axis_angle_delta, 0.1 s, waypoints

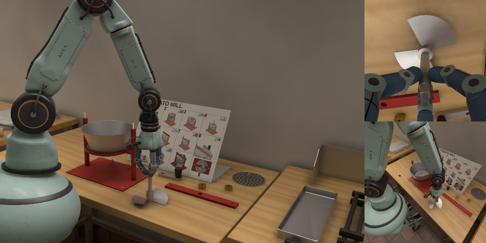R 237 -224 112, 1 0 -100, 65 76 0, 9, tips 0 -13 146, 11 6 146, -11 6 147. Base. Camera -696 -895 616, 83 49 -27, 51 -86 3

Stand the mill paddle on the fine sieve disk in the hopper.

position: 0.0 0.0 0.1; rotation: -0.64 -0.47 -0.62 0.3; gripper: 1.0; thumb: 0.0 2.0 -1.2; index: -2.5 -1.4 -1.9; middle: 2.6 -1.5 -2.0
base: 0.1 0.0 0.0
